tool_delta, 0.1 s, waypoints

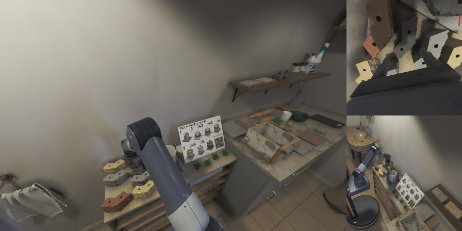R -257 728 478, 0 100 1, 90 1 -44, 85. Base. Camera 829, 0 54 84, 100 0 0

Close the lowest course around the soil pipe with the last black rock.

R500500540 B500500500
